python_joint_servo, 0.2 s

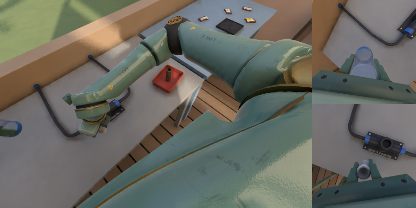R joints 81 14 -103 109 -150 83 38, 394 36 891, 25 21 -95, 66 -75 0, 29. L joints 76 54 -77 107 -148 95 146, 525 277 966, 33 3 -94, -80 -53 -30, 54. Torso joints 354. Base. Camera 114 -39 1374, 40 -29 -87, -59 -81 0
right.servo_j([1.416, 0.250, -1.789, 1.906, -2.625, 1.455, 0.656])
right.gripper.move(0.029)
left.servo_j([1.318, 0.944, -1.337, 1.865, -2.575, 1.662, 2.554])
left.gripper.move(0.054)
torso.move(0.354)
base.move(0.000, 0.000, 0.000)

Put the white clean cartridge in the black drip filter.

right.servo_j([1.441, 0.340, -1.750, 1.865, -2.569, 1.443, 0.624])
right.gripper.move(0.000)
left.servo_j([1.319, 0.944, -1.337, 1.867, -2.576, 1.664, 2.555])
left.gripper.move(0.045)
